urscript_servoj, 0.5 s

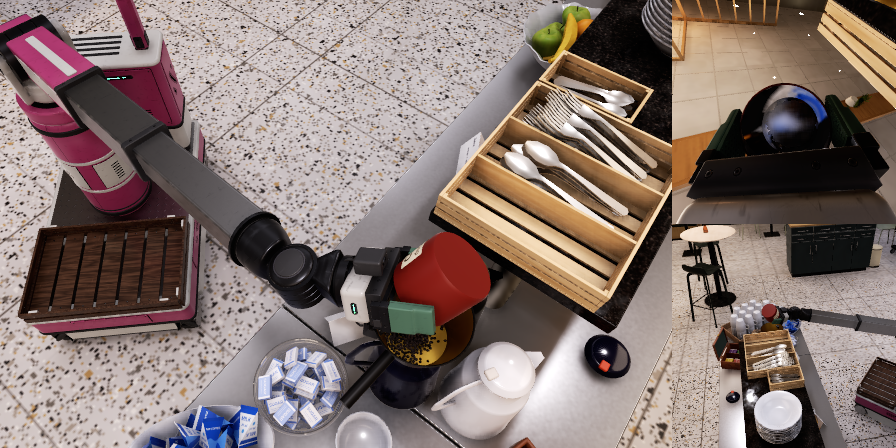R joints -38 103 282 303 100 -31 66, 867 837 386, 34 90 28, -83 43 -36, 91. Camera 1108 695 950, -53 5 -85, 10 99 0
servoj([-0.6595, 1.8006, 0.282, 0.303, 1.7492, -0.5345, 1.1540])
rq_move(7)

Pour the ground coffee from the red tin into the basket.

servoj([-0.6695, 1.8796, 0.295, 0.315, 0.9063, -0.7349, 1.6568])
rq_move(34)
